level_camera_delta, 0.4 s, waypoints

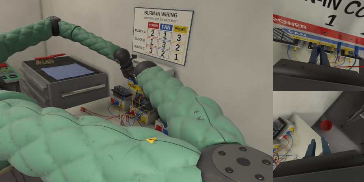R 133 387 635, 42 91 6, 13 0 -99, 20. L 23 414 1123, 41 82 39, 69 0 -73, 11. Base. Camera 1476, 2 39 92, 100 -6 0

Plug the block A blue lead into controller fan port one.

R500500500 L511500510500499500490 B500500500
